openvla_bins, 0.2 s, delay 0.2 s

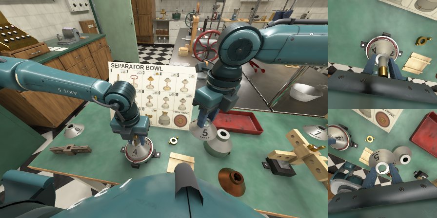R 131 34 349, 0 73 69, 84 -37 40, 37. L -102 120 424, 2 73 69, 99 8 -10, 36. Base. Camera 1356, 0 -72 -69

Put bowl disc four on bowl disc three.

128 128 128 128 129 127 63 128 127 127 128 128 128 172 128 128 128
